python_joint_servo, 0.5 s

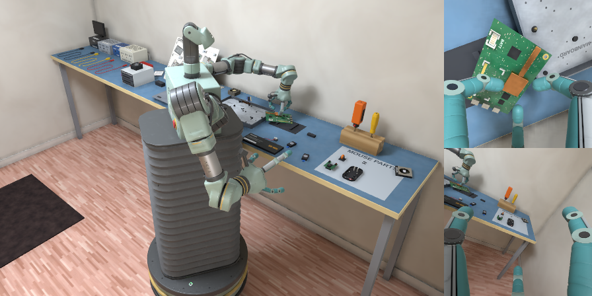R joints 32 136 -108 118 15 96 85, 177 -487 1099, 88 47 -8, 47 -88 -4, 142, tips 0 -82 147, 71 41 147, -71 41 147. L joints 81 37 -88 74 -138 116 130, 566 304 862, -9 15 -98, -66 73 18, 47, tips 0 32 133, 27 -16 133, -27 -16 132. Torso joints 345. Base. Camera -260 -1373 1788, 24 81 -53, 96 -29 -1
right.servo_j([0.550, 2.372, -1.881, 2.060, 0.258, 1.683, 1.476])
right.gripper.move(0.142)
right.move_thumb(0.000, -0.082, 0.147)
right.move_index(0.071, 0.041, 0.147)
right.move_middle(-0.071, 0.041, 0.147)
left.servo_j([1.420, 0.644, -1.537, 1.291, -2.413, 2.023, 2.278])
left.gripper.move(0.047)
left.move_thumb(0.000, 0.032, 0.133)
left.move_index(0.027, -0.016, 0.133)
left.move_middle(-0.027, -0.016, 0.132)
torso.move(0.345)
base.move(0.000, 0.000, 0.000)

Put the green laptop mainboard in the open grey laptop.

right.servo_j([0.548, 2.373, -1.880, 2.062, 0.260, 1.681, 1.476])
left.servo_j([1.376, 0.641, -1.528, 1.275, -2.419, 1.980, 2.291])
